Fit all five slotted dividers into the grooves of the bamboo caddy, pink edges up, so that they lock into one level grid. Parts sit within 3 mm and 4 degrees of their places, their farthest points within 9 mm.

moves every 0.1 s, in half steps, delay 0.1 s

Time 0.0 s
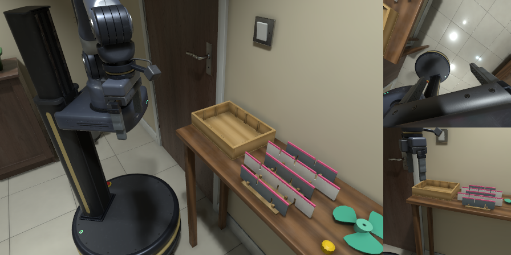C534 R461585381501600499486499401110e427488449

hold
B500497503
B501490511
B502480521
B502469531
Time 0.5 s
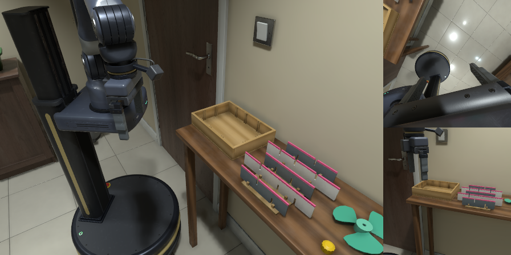C534 R464585380501600499489499401110e428488446

B503460541
B505452549
B506445556
B507441561
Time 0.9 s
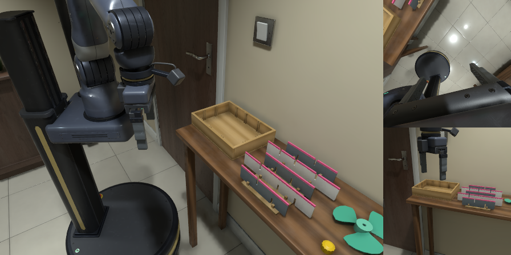C534 R476585369501600499504499400110e432488430

B507437566
B508434569
B508433570
B508434568
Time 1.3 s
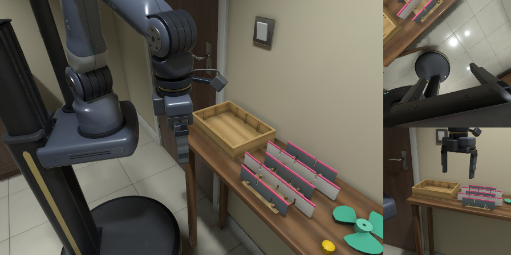C534 R497585358501600500525500403110e441488408

B507437565
B506442560
B506446556
B505454547
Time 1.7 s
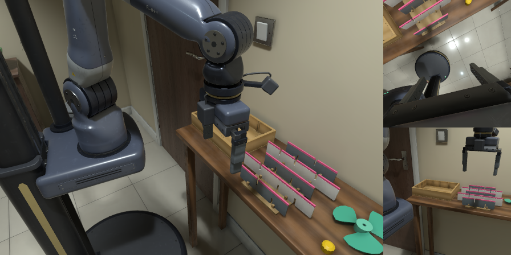C534 R518585351501600500542500409110e453488390

B504461540
B502471531
B501481520
R497498503 B501491509
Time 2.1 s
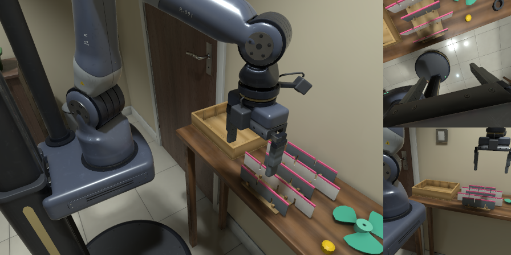C534 R529585350501600500551500414110e460488382

hold
hold
hold
hold
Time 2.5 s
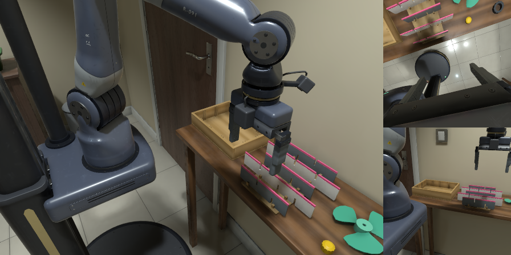C534 R530585350501600500551500414110e461488382

R507506506500506500460
R515514515500514500460
R533528529500528500460
R547538540500540500460
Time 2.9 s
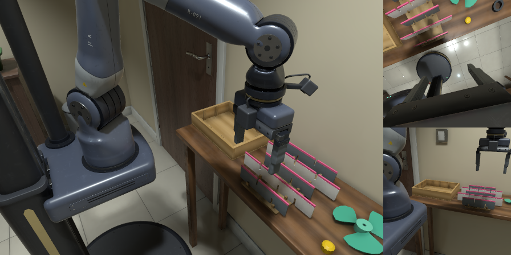C534 R533588353501600500541500409091e465489382

R558546551500548500460
R564548555499554498460
R565550556499558498460
R565548556500558500461
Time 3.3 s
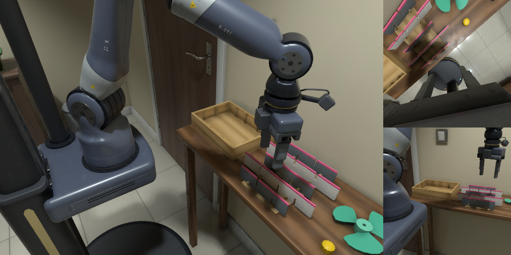C534 R547599365501600499502499400055e478495383

R563548557502556499500
R563548557501556497500
R565548556499558498500
R565548556500558500500
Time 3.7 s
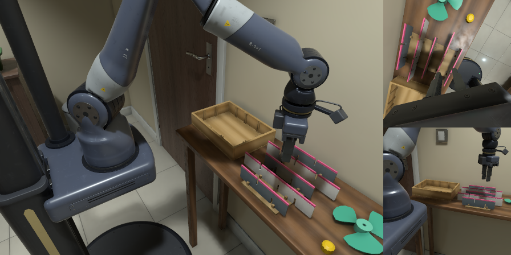C534 R562610378500600500460500409025e492503386

R565548556502556499500
R562548555501556497500
R558546551499552498500
R551542545499546498500
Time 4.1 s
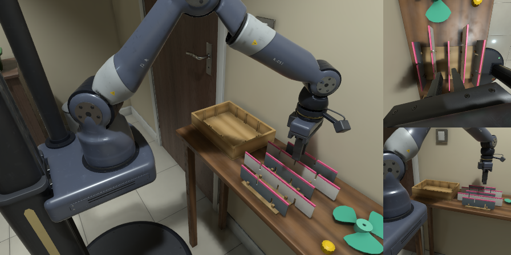C534 R576621390500600500426500433025e505515391

R534530531500532500500
R519518518500520500500
R508506507
R501500502502502499500
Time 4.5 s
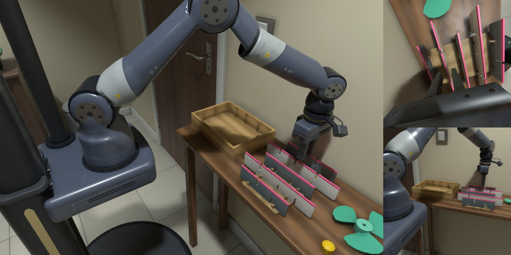C534 R581626395500600499415500447025e510521394

hold
hold
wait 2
R497496499
hold
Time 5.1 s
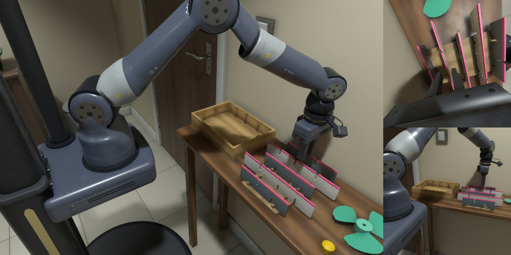C534 R581626395500600500415500447025e510521394

hold
R498498501
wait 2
R498516501
R496536502501500497500
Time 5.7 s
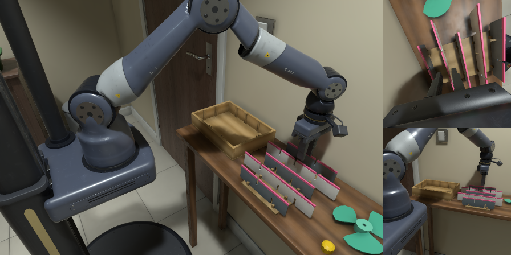C534 R581627395500600500415500447025e511522394

R496548502
R496546502
R498538501
R498526501
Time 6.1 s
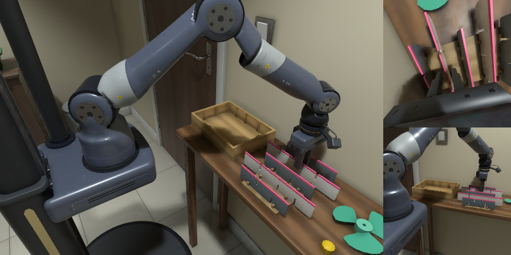C534 R581637395501600501415501447025e514526394

R498514501
hold
hold
hold
R497498499500500500476
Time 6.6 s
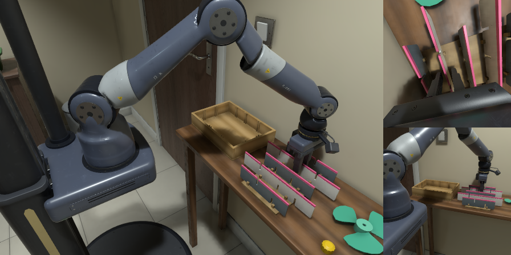C534 R581639396501600501415501447025e514527394

hold
hold
hold
hold
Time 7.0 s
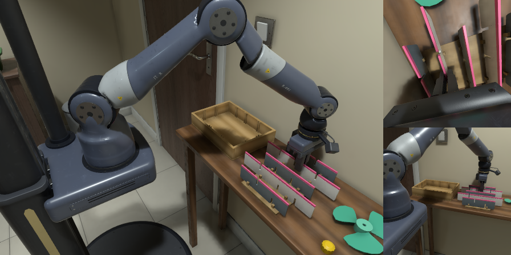C534 R581639395501600501415501447004e514527394

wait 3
R497498497
R493498494
R488498492
R482498490
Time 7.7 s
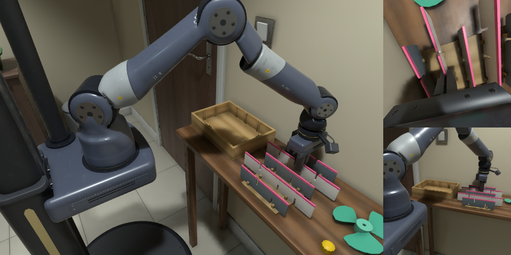C534 R580639395501600501415501447003e514526393

R483498492
R489498494
R494498496
hold
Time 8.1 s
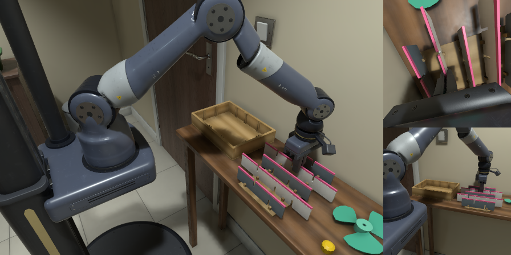C534 R578639394501600501415501447003e513525393

hold
R497486499
R497468499
R497444499
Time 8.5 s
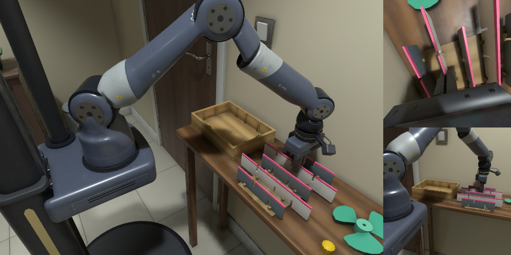C534 R578637393501600501415501447003e512523393

R496428502
R488426512
R476438529
R457462550
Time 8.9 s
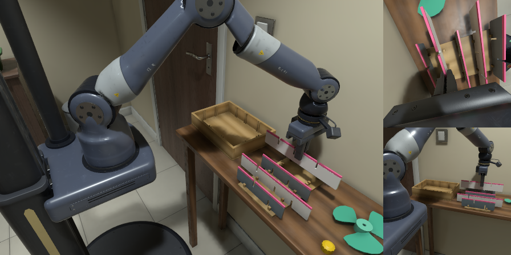C534 R576622395501600501415501447003e505514394

R443484567500502500500
R432496579
R428498583
R428498583
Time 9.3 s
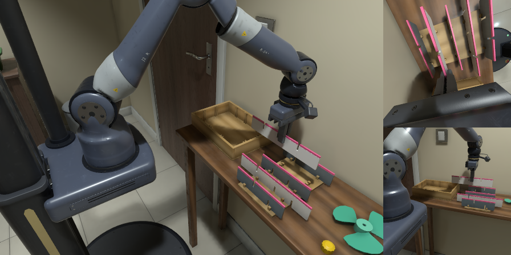C534 R563619411501600500415501447003e496507402

R428498583500502500500
R428498583
R428498583
R428502585503502501500
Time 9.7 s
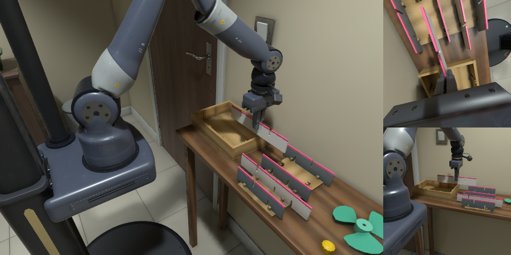C534 R548619429501600500414501448003e488502411

R429508582
R433518576
R441524568500502500500
R457522550
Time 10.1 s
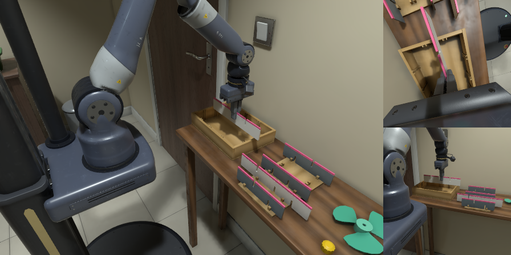C534 R533622447501600501414501449003e482501420

R472514530499500503500
R488506512
hold
hold
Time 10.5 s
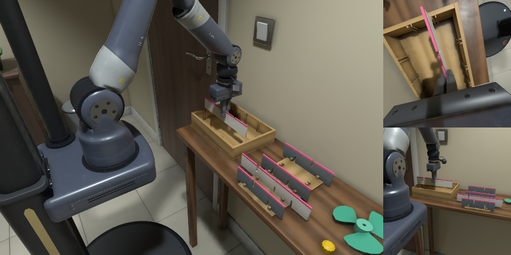C534 R528625454500600500414500450003e482502423

hold
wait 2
R501500497
hold
hold
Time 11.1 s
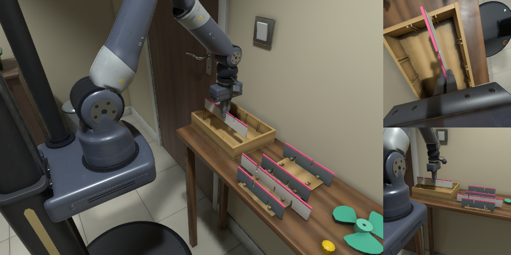C534 R528625453500600500414500450003e482502423

hold
R498496495
R494496492502500499500
R493496490
R493498490
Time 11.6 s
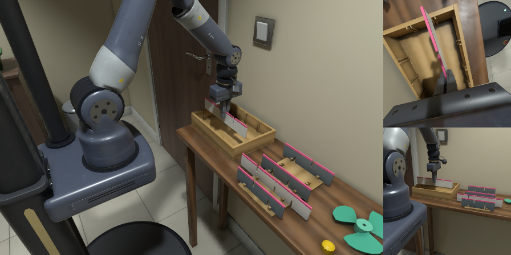C534 R527625452500600501414501450003e482501422

R497506493
R498514496
R500516500
R500516500
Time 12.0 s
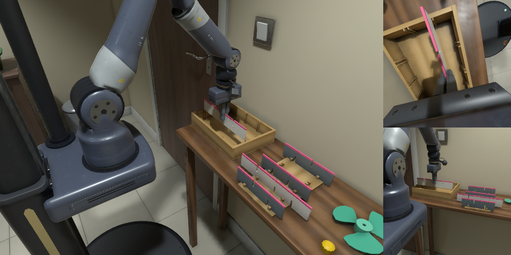C534 R527627451500600501414501450003e483502423

R499520498
R499526498
R500530500
R500532500
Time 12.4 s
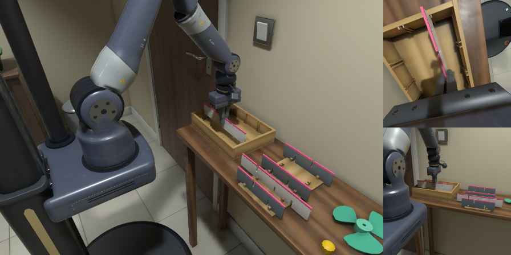C534 R527632451500600501414500450003e486505424

R499532498
R499530498
R500528500
R500522500
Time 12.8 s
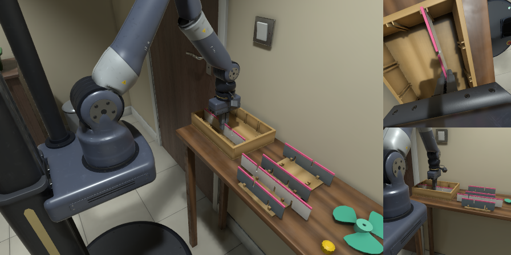C534 R527639451500600501414500450003e489508427

R500512500
R499506498
hold
hold
R499502498500500500521
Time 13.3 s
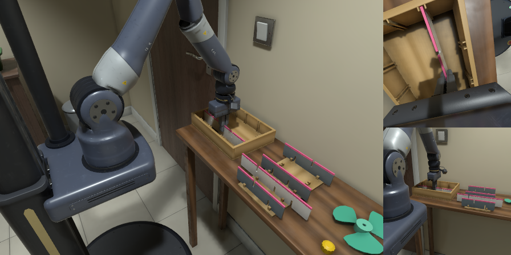C534 R527639451500600501414501450003e490509427

R499500498
R499498498
hold
hold
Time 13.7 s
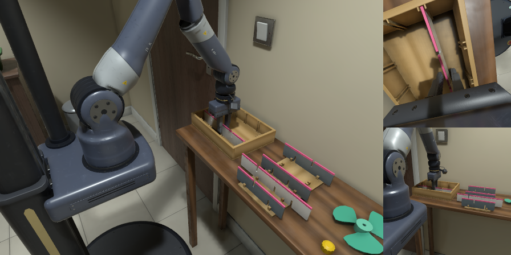C534 R527639451500600501414501450024e490509427

hold
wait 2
R499486498
R499472498
R503452497
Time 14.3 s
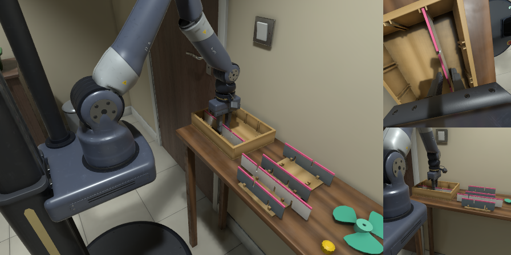C534 R527636451500600501414501450024e488507426

R507438492
R520444482
R538462468
R558482450
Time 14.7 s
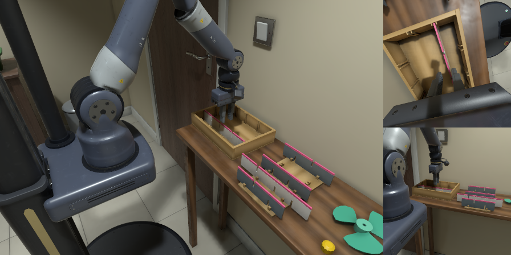C534 R532625448500600501414501450024e484502420

R573494439500498500500
R582500433
R582500433
R582500433
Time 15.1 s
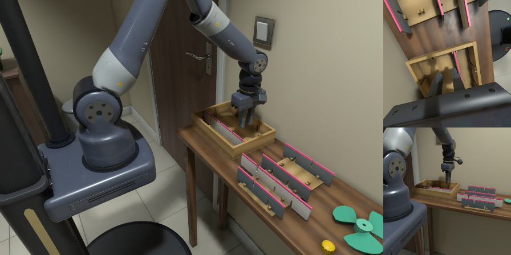C534 R549625434500600501414501449024e493506413

R583500430500498500500
R581500431
R580500433499498498500
R583500432
